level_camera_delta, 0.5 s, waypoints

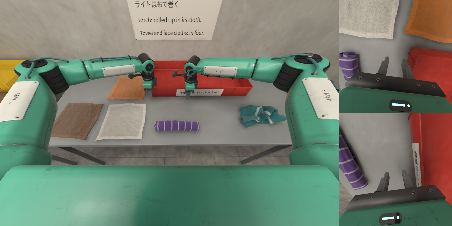R 112 532 507, 0 100 0, 6 0 100, 36. L -118 527 521, 0 100 0, 5 0 100, 36. Base. Head 0 55. Camera 626, 0 82 57, 100 0 0

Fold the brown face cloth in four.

R500500500500500500500 L500500500500500500500 B498599501 E500500
